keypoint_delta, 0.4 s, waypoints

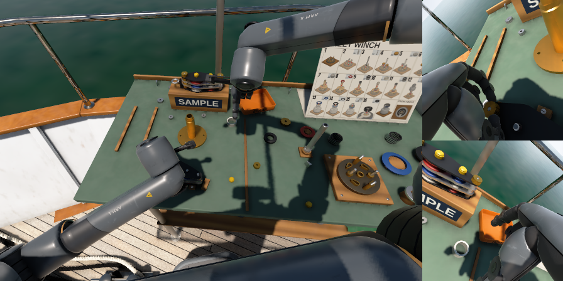R 92 446 482, 0 100 0, 26 0 97, 71, tips 17 -13 122, 29 105 124, 6 44 75, -13 40 67. L -173 550 315, -3 100 0, 60 2 -80, 10, tips 17 -26 107, 25 -62 109, 6 -44 75, -13 -40 67. Base. Head -10 54. Camera 609, 0 81 59, 100 0 0

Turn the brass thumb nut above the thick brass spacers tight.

R499499499t500500500i500500500m500500501r500500500 L499502502482499503524501495t503479492i499518489m500500495r500500495 B500500500
